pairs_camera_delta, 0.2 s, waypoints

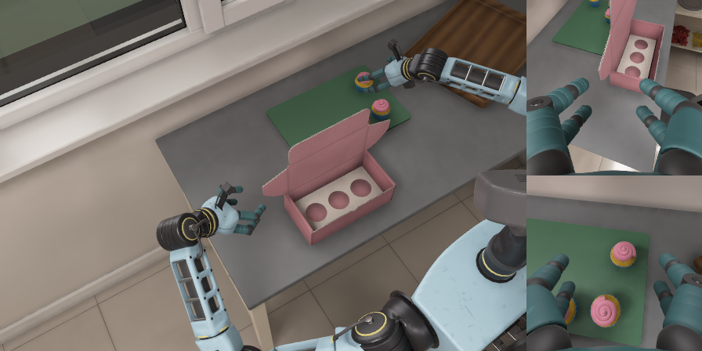R 341 -297 1453, -39 -8 92, 79 -55 28, 100, tips 19 -58 131, 19 58 131, -19 58 131, -19 -58 131. L -39 69 1140, 57 -19 80, 73 56 -39, 55, tips 19 36 131, 19 -36 131, -19 -36 131, -19 36 131. Base. Camera 2031, -6 -51 -86

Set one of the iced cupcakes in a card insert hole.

R: position x=-16 y=-26 z=+58 rotation rx=+5.1 ry=-3.9 rz=+0.1 grip=-1 thumb thumb_x=+0 thumb_y=+0 thumb_z=+0 index index_x=+0 index_y=+0 index_z=+0 middle middle_x=+0 middle_y=+0 middle_z=+0 ring ring_x=+0 ring_y=+0 ring_z=+0 | L: position x=+0 y=+1 z=+0 rotation rx=+0.0 ry=+0.1 rz=-0.4 thumb thumb_x=+0 thumb_y=+0 thumb_z=+0 index index_x=+0 index_y=+0 index_z=+0 middle middle_x=+0 middle_y=+0 middle_z=+0 ring ring_x=+0 ring_y=+1 ring_z=+0 | base forward=+0 left=+0 turn_left=+0.0
